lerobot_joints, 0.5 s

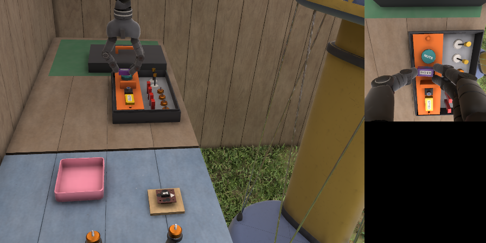R joints 81 68 -113 112 -63 -14 -23, 569 -479 902, -1 0 -100, -90 44 1, 34, tips 0 -29 177, 15 28 178, -15 27 178. Torso joints 910. Base. Camera 1038 614 1412, -48 -71 -52, -85 52 7
{"j1.pos": 81.4, "j2.pos": 68.1, "j3.pos": -112.9, "j4.pos": 111.6, "j5.pos": -62.7, "j6.pos": -14.1, "j7.pos": -23.2, "grip.pos": 22, "thumb_x.pos": 0.0, "thumb_y.pos": -29.0, "thumb_z.pos": 176.5, "index_x.pos": 15.2, "index_y.pos": 28.0, "index_z.pos": 178.4, "middle_x.pos": -15.2, "middle_y.pos": 27.1, "middle_z.pos": 177.8, "t1.pos": 910.3, "forward.pos": 0.0, "left.pos": 0.0, "turn_left.pos": 0.0}

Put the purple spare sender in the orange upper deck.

{"j1.pos": 79.6, "j2.pos": 65.6, "j3.pos": -113.5, "j4.pos": 111.4, "j5.pos": -60.9, "j6.pos": -15.6, "j7.pos": -26.3, "grip.pos": 13, "thumb_x.pos": 0.0, "thumb_y.pos": -21.0, "thumb_z.pos": 174.5, "index_x.pos": 15.2, "index_y.pos": 21.5, "index_z.pos": 176.9, "middle_x.pos": -15.2, "middle_y.pos": 21.9, "middle_z.pos": 177.0, "t1.pos": 911.6, "forward.pos": 0.0, "left.pos": 0.0, "turn_left.pos": 0.0}
